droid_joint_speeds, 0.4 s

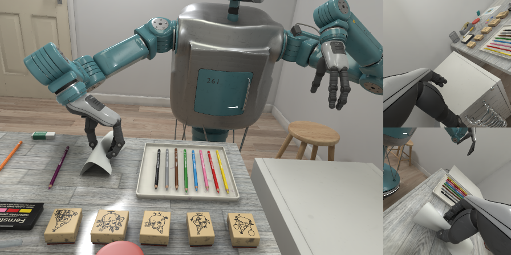R joints 74 47 -27 74 91 -100 -65, 601 -343 27, 1 0 -100, 15 99 0, 17, tips 15 29 125, 22 59 126, 4 62 126. L joints 96 45 -43 132 67 -115 67, 510 200 166, 0 0 -100, -100 0 0, 96, tips 15 12 123, 21 -106 124, 4 -106 125. Torso joints 91. Camera 1203 -201 380, -90 9 -42, 5 99 9

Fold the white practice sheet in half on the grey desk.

[0.01, 0.00, 0.00, 0.00, 0.00, -0.01, 0.01, 1.00, 0.000, 0.012, -0.002, 0.000, -0.013, -0.001, 0.000, -0.015, 0.000, 0.00, 0.00, 0.00, 0.00, 0.00, 0.00, 0.00, 0.00, 0.000, 0.000, 0.000, 0.000, 0.000, 0.000, 0.000, 0.000, 0.000, 0.000]
